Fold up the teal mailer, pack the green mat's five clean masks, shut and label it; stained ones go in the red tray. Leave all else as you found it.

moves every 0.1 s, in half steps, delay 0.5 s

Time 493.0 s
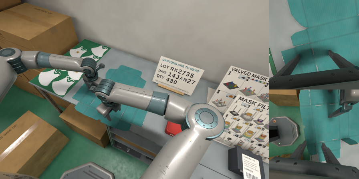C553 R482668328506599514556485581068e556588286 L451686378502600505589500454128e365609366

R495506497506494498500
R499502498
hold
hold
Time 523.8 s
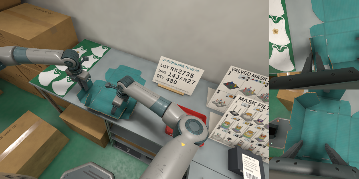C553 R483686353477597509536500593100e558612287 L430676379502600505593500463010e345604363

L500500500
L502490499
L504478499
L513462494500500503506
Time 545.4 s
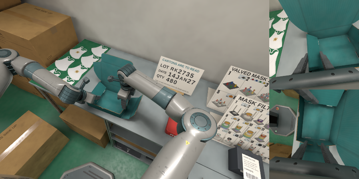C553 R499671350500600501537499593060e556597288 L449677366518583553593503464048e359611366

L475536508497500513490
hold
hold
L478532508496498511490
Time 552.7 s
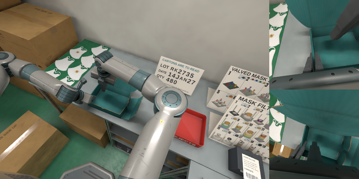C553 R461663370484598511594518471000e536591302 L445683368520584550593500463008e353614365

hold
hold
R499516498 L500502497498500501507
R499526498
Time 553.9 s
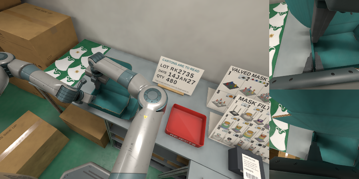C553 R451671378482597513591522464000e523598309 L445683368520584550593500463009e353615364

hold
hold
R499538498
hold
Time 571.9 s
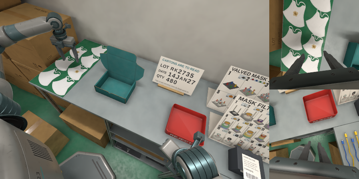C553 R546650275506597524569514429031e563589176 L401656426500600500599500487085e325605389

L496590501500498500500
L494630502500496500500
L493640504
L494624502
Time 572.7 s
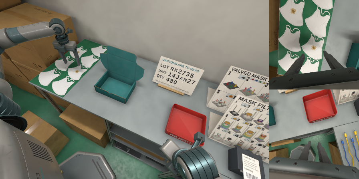C553 R546650275506597524569514429031e563589176 L400670426500600500599500488085e324606388

L499512496502500499488
L498510494
L499510493500500500490
L498510491498500501490
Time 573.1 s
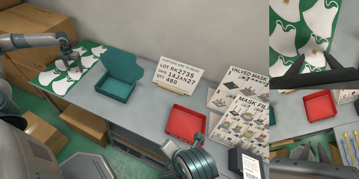C553 R546650275506597524569514429031e563589176 L400684426500600500599500489085e324607388

L498510491498500501490
L495510491498500501490
L495510491498500501490
L495512491498500501490
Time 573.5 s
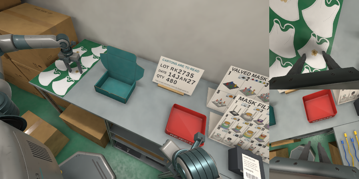C553 R546650275506597524569514429031e563589176 L400686426500600501599500489065e324608388

L495512491498500501490
L495512491498500501490
L495512491498500501490
L495512491498500501490
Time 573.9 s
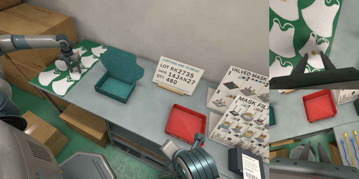C553 R546650275506597524569514429031e563589176 L400686426500600501599500489055e324608388

L495512491498500501490
L495512491498500501490
L496510493497500500490
L496498493497500500490
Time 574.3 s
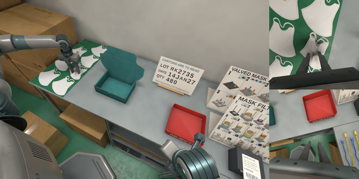C553 R546650275506597524569514429031e563589176 L400686425500600501599500490037e324608388

L496480495497500500494
L499446496500500500494
L500412497500500500500
L500382497
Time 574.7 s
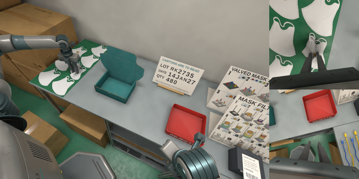C553 R546650275506597524569514429031e563589176 L400686425500600501599500490019e323607388

L499372496
L497400497
hold
hold
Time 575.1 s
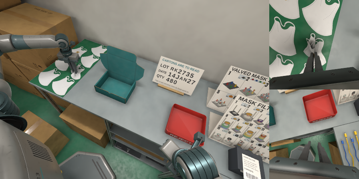C553 R546650275506597524569514429031e563589176 L399684424500600500599500490005e323607387

hold
L500496497
hold
hold
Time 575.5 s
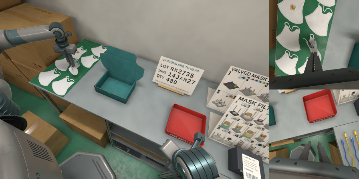C553 R546650275506597524569514429031e563589176 L399667424500600500599500490003e323606387

hold
L507454484502504499500
L519412466502506499500
L539392437503512497500
L558402413502518496500
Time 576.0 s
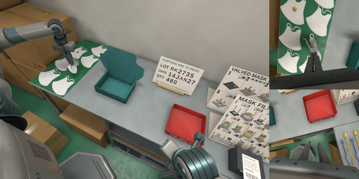C553 R546650275506597524569514429031e563589176 L399664424500600500599500490003e323606388

L582430401497524497500
Re500500500 L603454399492526496500e581484547
L622476406487528497500
L633488416489528499500
L638496422493528498500
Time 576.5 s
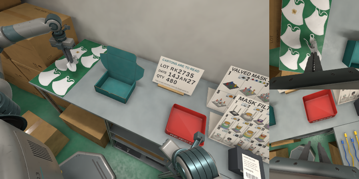C553 R546650275506597524569514429031e563589176 L402654420501600501599499487003e324605388

L642500427499528496500
L642502427508526491500
L642502429515526487500
L643502428518526485500e632486528
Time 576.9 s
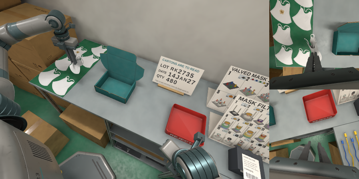C553 R546650275506597524569514429031e563589176 L419645404503600497596497472003e339602397

L643502428520528483500e633486522
L646502428519528482500e639486514
L646500428517528483500e644490508
L644500430513528487500e646492501
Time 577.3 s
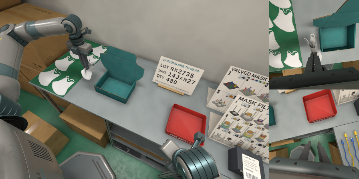C553 R546650275506597524569514429031e563589176 L441645393504600498591495458003e360600405

L644500430508528488500e649492491
L643502428508528491500
L643502428507528489500
L643502428508528491500
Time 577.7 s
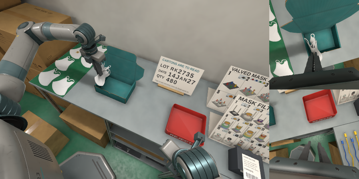C553 R546650275506597524569514429031e563589176 L461646384511599506584494447003e376598407

L642502429508528491500
L642502429508528491500
L642502429507528489500
L642500429507528489500e625500443
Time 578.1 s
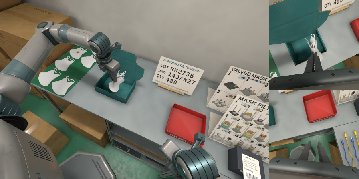C553 R546650275506597524569514429031e563589176 L484646374518598510575493434003e399597407

L642500429507528489500e622500438
L643500431508528491500e616494433
L643500431508528491500
L643502431508528491500
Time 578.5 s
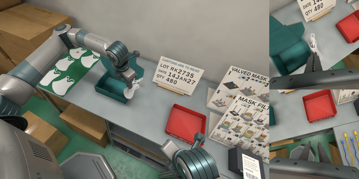C553 R546650275506597524569514429031e563589176 L507647363523597511564493423003e421597402

L643500431508528491500
L643500431508528491500
L642500429507528489500
L641500432507526489500e595506398
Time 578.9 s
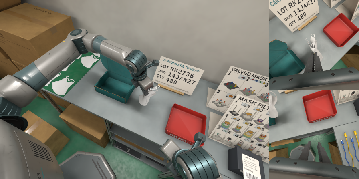C553 R547650275506597524569514429031e563589176 L530647352529595510551493414003e441596393

L641500432507526489500e591504391
L641504432508526491500e591508378
L637512433508528491500e587514370
L624540439506524492500e571530376
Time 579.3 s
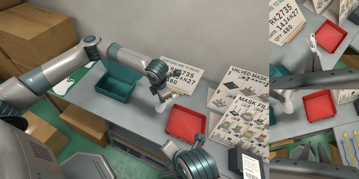C553 R547650275506597524569514429031e563589176 L553648341534594509537495407003e458596380

L603574451505520491500
L570608468504514492500
L538628487
L513630497
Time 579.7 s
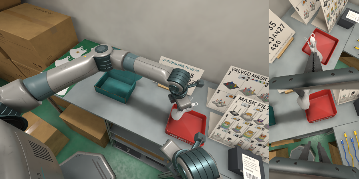C553 R547650275506597524569514429031e563588176 L578649329539592506522498402003e477597358

L501616502
L497584500e504548489
L497552500500500500527
L497520500
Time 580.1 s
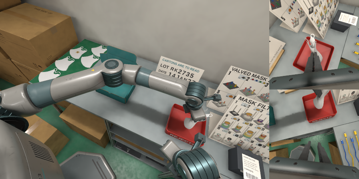C553 R547650275506597524569514429031e563589176 L593658321542591505512500401003e484603346

L496502501500500500540
L496496501500500500516
L497494503
hold
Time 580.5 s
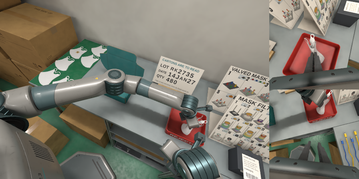C553 R547650275506597524569514429031e563589176 L595677321543590504510500400003e484615344

hold
hold
hold
hold
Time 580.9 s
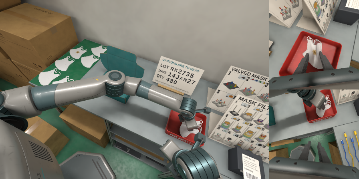C553 R547650275506597524569514429031e563589176 L595679321543590504510500400046e484615344

L494498499
L493496501
hold
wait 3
L497450500
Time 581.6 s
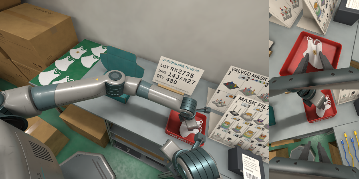C553 R547650275506597524569514429031e563589176 L595679321543590504510500400046e484615344

L497404500
L497366500
L487364503500498500514
L451400520498494501500e476440546
L411442543497488503500e450462593
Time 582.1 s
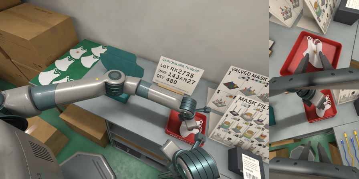C553 R547650275506597524569514429031e563589176 L595678321543590504510500400046e484615345

L375478562497484505500
L358492571495482507503
L351498571494482508500
L350498570494482508500
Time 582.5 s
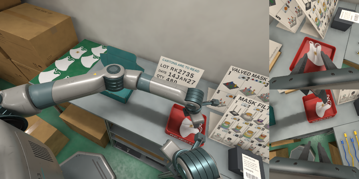C553 R546650275506597524569514429031e563589176 L594661321543590505510500401060e484607345

L349500568494482508500e406504606
L350500570495482509503e403498599
Re503500503 L348502571495482509500e396498591
L348502571495482509500e392498587
